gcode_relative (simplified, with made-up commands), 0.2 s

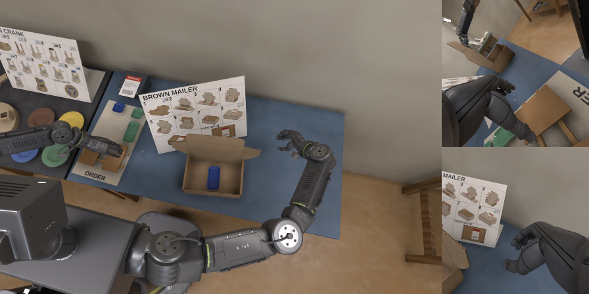R 548 -461 191, -7 50 -86, 97 25 7, 28, tips 13 19 104, 18 60 105, 4 60 105, -10 60 103, -23 62 92. L 365 216 97, 14 0 -99, 1 100 0, 81, tips 13 11 103, 17 -88 104, 3 -89 105, -11 -90 103, -23 -85 87. Base. Camera 133 -323 1098, 35 8 -93, 25 -97 1

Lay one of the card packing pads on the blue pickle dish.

T2 G91 G1 X3.0 Y2.3 Z-49.4
